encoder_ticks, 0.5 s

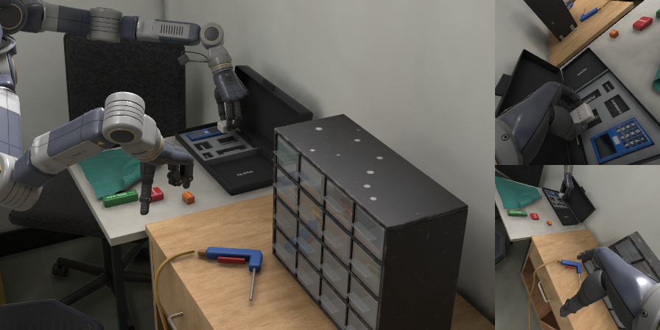R joints 78 72 -40 65 85 -111 -64, 407 -523 225, 0 0 -100, 67 74 0, 96, tips 15 -12 123, 23 106 124, 6 106 125, -10 40 66, -22 39 60. L joints 24 72 -76 40 102 -67 -66, 638 133 47, 0 0 -100, -30 95 0, 30, tips 15 -23 124, 24 -68 125, 6 -68 126, -10 -42 56, -22 -42 51. Torso joints 553. Base. Camera 314 -1838 996, 17 86 -48, 98 -19 0
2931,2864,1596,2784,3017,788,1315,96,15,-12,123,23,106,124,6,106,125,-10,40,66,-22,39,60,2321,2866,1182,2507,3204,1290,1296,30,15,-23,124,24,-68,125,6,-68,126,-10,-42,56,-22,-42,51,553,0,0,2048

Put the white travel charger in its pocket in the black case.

2931,2864,1596,2784,3017,788,1315,96,15,-12,123,23,106,124,5,106,125,-10,40,66,-21,39,60,2308,2854,1189,2473,3203,1288,1257,15,17,-41,119,23,-59,123,5,-58,123,-10,-42,56,-21,-41,51,553,0,0,2048
